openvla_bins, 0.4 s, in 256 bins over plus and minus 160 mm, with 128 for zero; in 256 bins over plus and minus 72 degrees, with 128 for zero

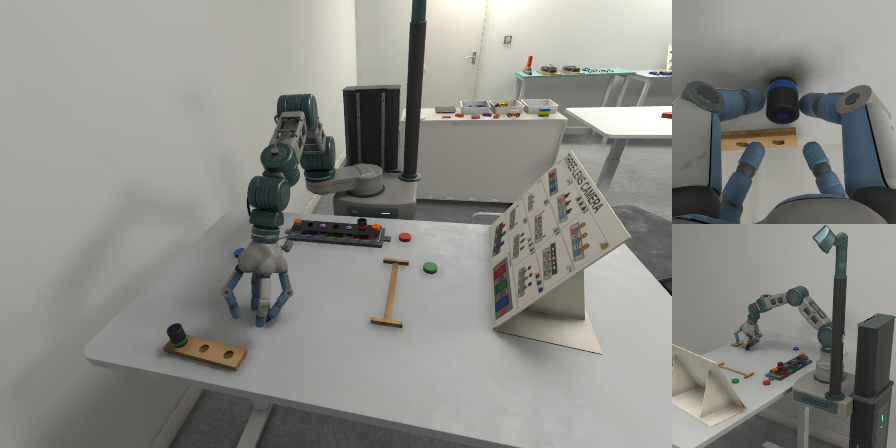R -173 192 714, -13 98 13, 35 17 -92, 62, tips 0 -39 158, 33 0 158, 0 43 158, -43 0 157. Base. Camera 568, -7 -85 -52

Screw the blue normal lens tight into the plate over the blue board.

127 103 112 128 128 128 102 128 127 128 129 128 128 128 126 128 130 128 128 128 128 128
